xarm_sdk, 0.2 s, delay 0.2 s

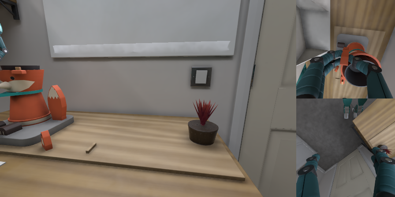R 418 -136 407, 0 0 -100, 0 100 0, 126, tips 0 -75 146, 12 74 147, -12 74 147. L 127 727 242, -6 -4 -100, 76 64 -7, 9, tips 0 12 143, 12 -14 145, -12 -15 145. Base. Head 46 13. Camera 173 66 226, 68 70 -22, 72 -70 0
right.set_servo_cartesian([418.1, -136.4, 406.5, 179.9, 0.1, 179.9])
right.set_gripper_position(850)
right.move_thumb(0.0, -74.9, 145.6)
right.move_index(11.5, 73.6, 146.7)
right.move_middle(-11.5, 73.6, 146.7)
left.set_servo_cartesian([126.7, 726.6, 242.2, -175.8, -0.7, 130.1])
left.set_gripper_position(63)
left.move_thumb(0.0, 12.2, 143.2)
left.move_index(11.5, -13.9, 145.3)
left.move_middle(-11.5, -14.5, 145.2)
base.move(0.0, 0.0, 0.0)
head.move(45.9, 13.0)

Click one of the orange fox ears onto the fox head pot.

right.set_servo_cartesian([418.2, -134.9, 407.0, 180.0, 0.1, 179.9])
left.set_servo_cartesian([126.8, 726.7, 245.9, -175.6, -0.7, 130.0])
left.set_gripper_position(0)
left.move_thumb(0.0, -14.4, 127.8)
left.move_index(11.5, 9.5, 134.4)
left.move_middle(-11.5, 8.2, 135.1)
base.move(0.1, 0.0, 0.0)
head.move(45.7, 13.0)
